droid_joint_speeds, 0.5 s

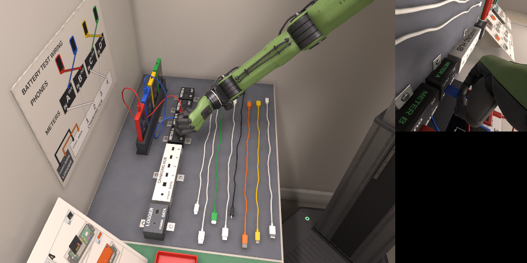R joints -10 35 46 30 -43, 392 -547 61, 62 -69 -38, 72 69 -8, 0, tips 17 37 106, 19 52 108, 7 44 64, -10 41 57. Torso joints 923. Base. Camera 794 96 824, -42 -54 -73, -79 61 0

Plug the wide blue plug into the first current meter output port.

[0.02, -0.02, -0.06, 0.03, -0.02, 1.00, 0.002, 0.011, -0.008, 0.001, -0.010, -0.007, 0.000, 0.002, -0.001, 0.000, 0.002, -0.002, -0.001, 0.000, 0.000, 0.000]
